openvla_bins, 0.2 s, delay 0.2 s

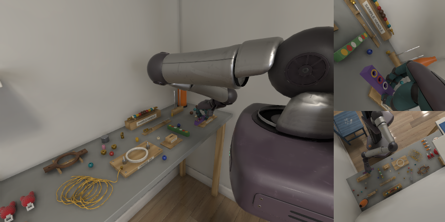R 209 37 894, 16 67 72, -74 -40 54, 15, tips 15 33 124, 23 63 125, 6 62 125, -10 42 56, -22 42 51. Base. Camera 468, -5 -92 -39

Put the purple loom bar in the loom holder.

127 128 126 129 128 128 0 128 128 128 128 128 128 128 128 128 128 128 128 128 128 128 128 120 128
